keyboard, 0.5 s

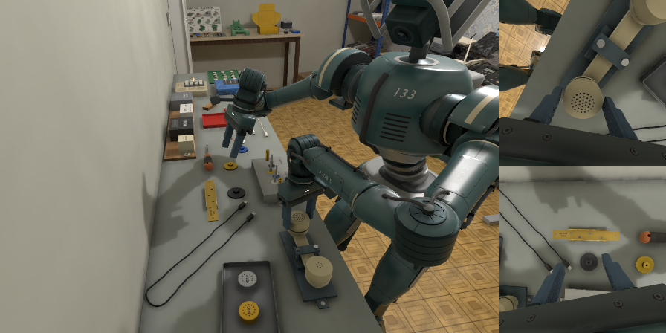R -64 452 823, -32 94 -14, -40 0 91, 60. L 122 552 621, 1 100 0, -86 0 -52, 65. Base. Camera 629, -1 53 85, 100 1 0

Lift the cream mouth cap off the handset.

L> e60
